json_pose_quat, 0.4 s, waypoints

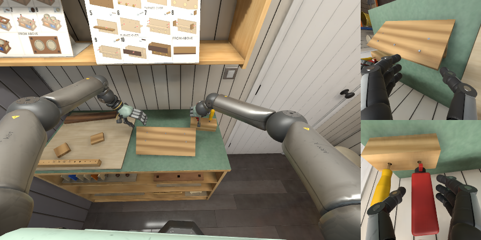R 784 -97 1019, 64 -3 -77, 4 100 0, 65, tips 0 -42 145, 23 41 147, 0 40 147, -23 41 147. L 659 283 1040, 0 -51 -86, 0 86 -51, 83, tips 0 51 145, 23 -50 147, 0 -50 147, -23 -49 147. Base. Head 2 47. Camera 138 5 1643, 68 3 -73, 4 -100 0
{"right": {"position": [0.784, -0.097, 1.019], "rotation": [0.341, 0.020, 0.940, -0.008], "gripper": 0.065, "thumb": [0.000, -0.042, 0.145], "index": [0.023, 0.041, 0.147], "middle": [0.000, 0.040, 0.147], "ring": [-0.023, 0.041, 0.147]}, "left": {"position": [0.659, 0.283, 1.040], "rotation": [0.003, 0.002, -0.965, 0.262], "gripper": 0.083, "thumb": [0.000, 0.051, 0.145], "index": [0.023, -0.050, 0.147], "middle": [0.000, -0.050, 0.147], "ring": [-0.023, -0.049, 0.147]}, "base": [0.000, 0.000, 0.000], "head": [0.040, 0.820]}

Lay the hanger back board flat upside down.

{"right": {"position": [0.750, -0.097, 1.060], "thumb": [0.000, -0.043, 0.145], "ring": [-0.023, 0.040, 0.147]}, "left": {"position": [0.658, 0.282, 1.040], "gripper": 0.084, "index": [0.023, -0.049, 0.147], "middle": [0.000, -0.050, 0.146], "ring": [-0.023, -0.050, 0.147]}, "head": [0.038, 0.820]}
